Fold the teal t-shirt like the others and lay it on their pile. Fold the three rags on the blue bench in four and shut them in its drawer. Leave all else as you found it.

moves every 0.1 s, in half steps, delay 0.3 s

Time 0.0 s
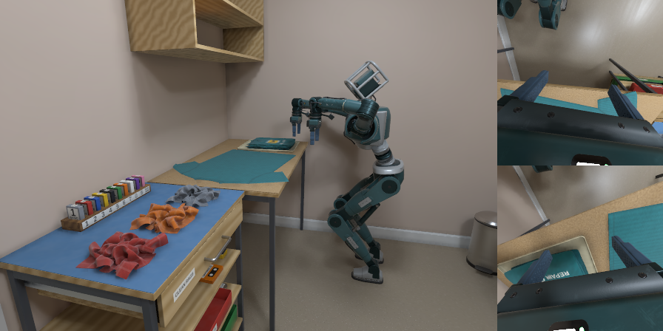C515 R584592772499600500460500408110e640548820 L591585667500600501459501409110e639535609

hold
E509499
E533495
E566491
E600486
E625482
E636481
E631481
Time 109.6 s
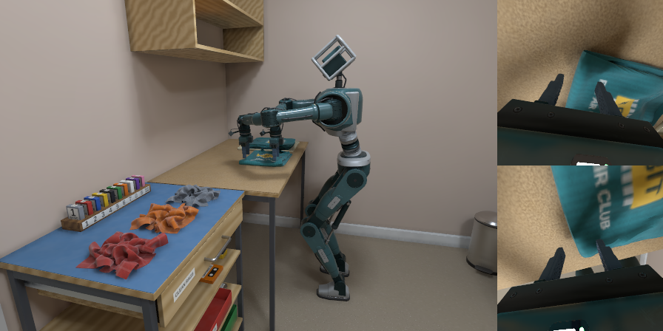C515 R540610682503600508530492595058e561540748 L495609697503600508530492595058e527544624

R501532504502500499500 L501532504504500501500
R501530504504500499500 L502530506
R501518502 L501520502502500499500
hold
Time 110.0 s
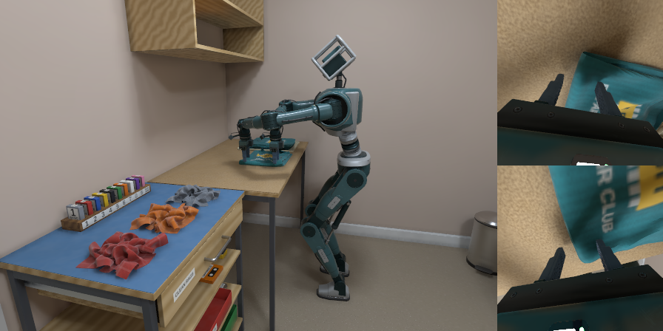C515 R540615683503599510529489595058e561543747 L496616698504599510530489595058e527548625

R500500500
hold
hold
hold
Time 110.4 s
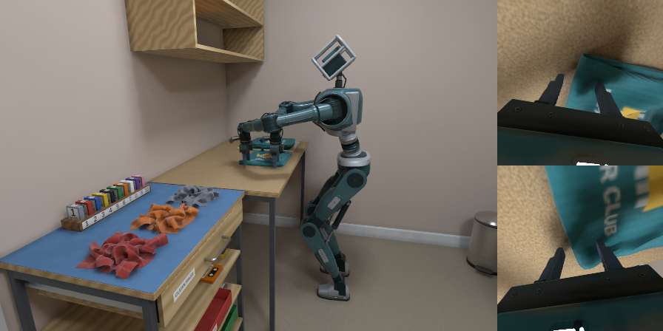C515 R540619683504599512529488595058e561545746 L496620698504599512530487595058e527551625

R500502500 L500502500
R500504500 L500506500
R500506500 L500508500
R500506500 L500508500
R500506500 L500506500
R500508500 L500508500
R500508500 L500508500
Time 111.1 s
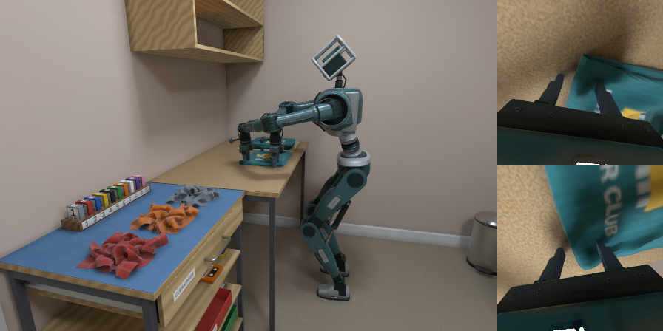C515 R540620683504599512529488595058e561546745 L496621698504599512530487595058e527551625

R500506500 L500508500
R500504500 L500508500
R501506502500500500494 L500508500500500500494
R501504504 L501506502
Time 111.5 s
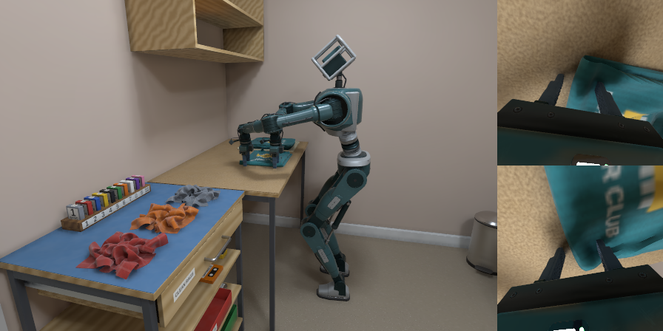C515 R540622683504599512529488595058e561546745 L496622698504599512530487595058e528552625

R502504506500500500489 L502506506500500500492
R501504504 L502506506
R501504504498500501493 L501506502498500501494
R502504506 L501506504
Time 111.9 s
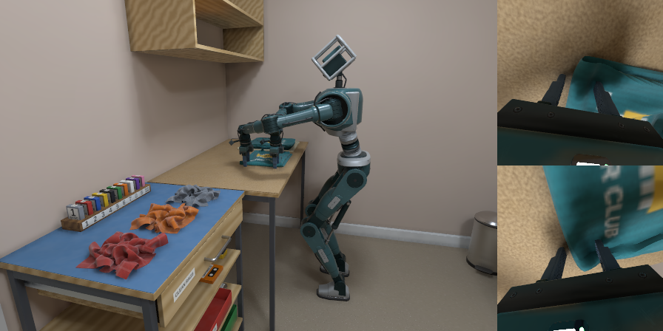C515 R540622684504599512529487595053e561547745 L496623699503599512530487595053e528552626

R501504504498500501494 L501508502497500499493
R501504504 L501508504
R501506504500500500494 L501508502498498501494
R502506506 L501508502
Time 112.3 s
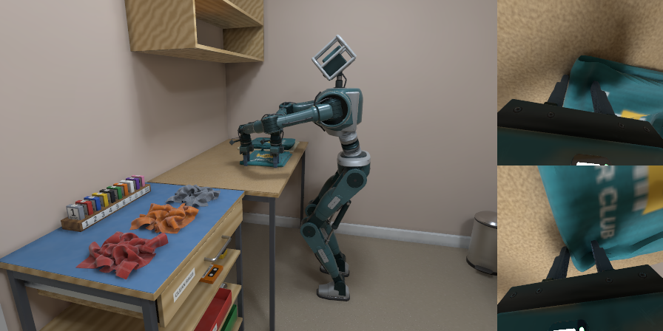C515 R541622685503599512529488595040e561546747 L496623700503599512530487594041e528552627

R501506504498500501493 L500508500498500501493
R500506506 L501508502
R500506506497500499493 L501510502497500499493
R502506506 L501508504
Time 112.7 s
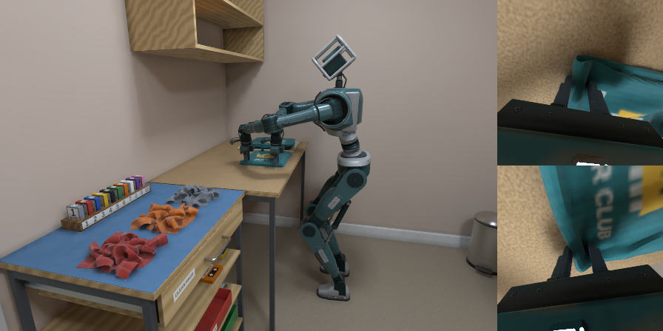C515 R541622686503599513529487595030e561546747 L497623701503599513530487595030e528553627

R502506508500500500492 L504510505499500498491
R500506508 L504510507
R501508510502502499494 L504512507497500499494
R501506510 L504510505
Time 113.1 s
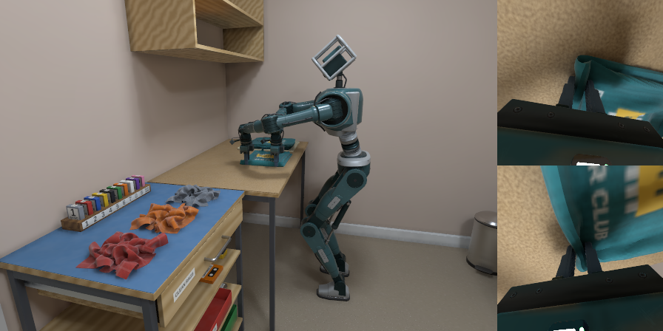C515 R541622686503599511529488595019e561546749 L497623702503599512530487595020e528552628

R500508508500500500495 L504510505500500500495
R500508508500500500495 L504510507500500500495
R501506510 L504510507499500498500
L504508505
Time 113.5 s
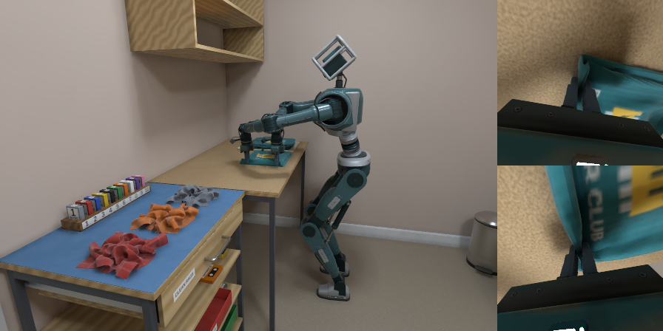C515 R542621688503599512529487595009e561546750 L497622703503599512530488595010e528552629

hold
hold
R501496510499500498500 L504498507
R502484514 L505484511497502499500
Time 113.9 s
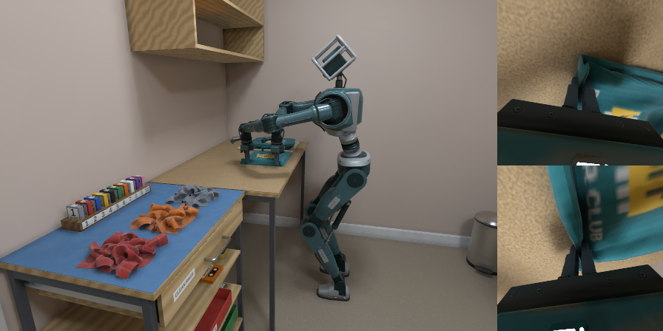C515 R542621688503599512529488595007e562545751 L497622704503599512529488595009e528552630

R506466519498500501500 L507466517496502499500
R507452523496500501500 L508452520496500501500
R508442525494500502500 L508440525494500502500
R508438527494500500500 L506434527494500502500
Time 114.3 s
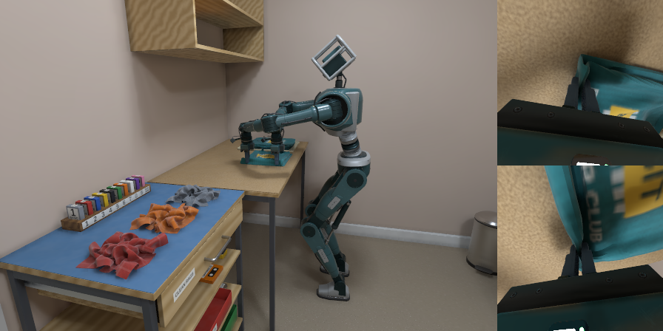C515 R542620690504599511529488595007e562545753 L498620704503599511530488595008e527551631

R509434529 L506432525496500501500
R509436529498500501500 L508434525497500499500
R508436527504500499500 L508434527501500497500e499464523
R508434527508500498500 L510434531508500498500e500468513
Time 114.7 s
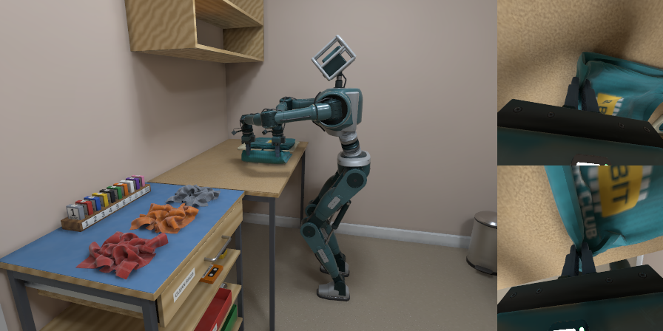C515 R544608695502600507529492595007e563538762 L499609709502600507530492595008e527546635

R508434527511500495500 L508432531511500496500e500470506
R508434527511500495500 L508434531511500496500
R506434527511500495500 L508434531511500496500
R506432527511500496500 L510432531511500496500
